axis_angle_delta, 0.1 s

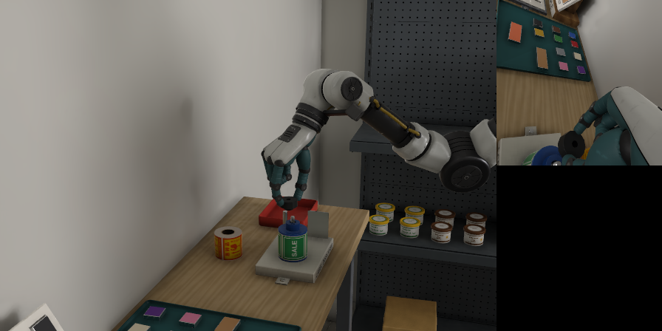R 555 -338 156, 0 1 -100, 92 39 0, 16, tips 15 25 124, 16 68 125, 7 45 63, -10 42 56, -22 42 51. Base. Camera 861 738 589, -20 -93 -31, -98 21 -2

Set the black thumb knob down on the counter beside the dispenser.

position: 1.9 2.2 -2.5; rotation: -0.04 0.04 -1.00 10.0; gripper: 0.1; thumb: 0.3 1.6 -0.4; index: 0.1 -1.6 -0.4; middle: 0.0 0.0 0.0; ring: 0.0 0.0 0.0; little: 0.0 0.0 0.0
base: 0.0 0.0 0.0
